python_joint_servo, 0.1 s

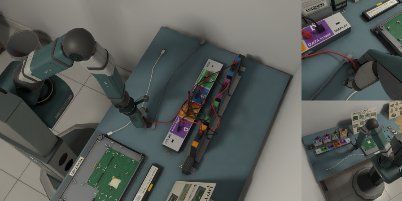R joints 68 42 133 -11 96, 240 -370 24, 66 -5 -75, -71 -37 -60, 9, tips 15 30 124, 15 63 125, 6 44 74. Torso joints 681. Base. Camera -256 -774 1431, 36 27 -89, 47 -88 -7
arm.servo_j([1.194, 0.729, 2.314, -0.188, 1.682])
arm.gripper.move(0.009)
arm.move_thumb(0.015, 0.030, 0.124)
arm.move_index(0.015, 0.063, 0.125)
arm.move_middle(0.006, 0.044, 0.074)
torso.move(0.681)
base.move(0.000, 0.000, 0.000)

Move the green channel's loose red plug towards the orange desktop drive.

arm.servo_j([1.194, 0.725, 2.315, -0.185, 1.682])
arm.move_index(0.014, 0.066, 0.125)
arm.move_middle(0.006, 0.044, 0.073)
